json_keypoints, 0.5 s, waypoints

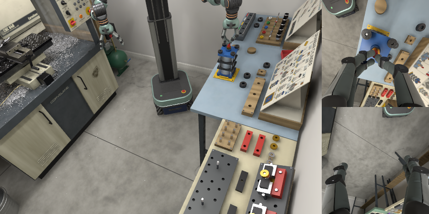R 438 -361 1097, 12 2 -99, 0 100 2, 126, tips 0 -75 146, 12 74 147, -12 74 147. L 641 368 1093, 0 0 -100, 34 94 0, 0, tips 0 7 146, 12 -9 147, -12 -8 147. Base. Camera 1772 -61 1866, -67 -4 -74, 11 98 -15
{"right": {"points": [423.7, -364.1, 1216.4, 437.9, -434.4, 1095.6, 437.5, -288.3, 1099.0], "thumb": [0.0, -74.9, 145.6], "index": [11.5, 73.6, 146.7], "middle": [-11.5, 73.6, 146.7]}, "left": {"points": [641.5, 367.9, 1212.5, 644.4, 377.3, 1092.5, 637.6, 358.5, 1092.5], "thumb": [0.0, 7.3, 145.8], "index": [11.5, -8.6, 146.8], "middle": [-11.5, -8.5, 146.6]}, "base": [0.0, 0.0, 0.000]}

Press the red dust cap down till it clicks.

{"right": {"points": [423.2, -364.4, 1216.6, 437.3, -434.6, 1095.8, 436.9, -288.6, 1099.1]}, "left": {"points": [641.2, 367.6, 1195.5, 644.1, 377.0, 1075.5, 637.4, 358.2, 1075.6], "thumb": [0.0, -16.6, 132.9], "index": [11.5, 10.6, 138.5], "middle": [-11.5, 10.5, 138.4]}}
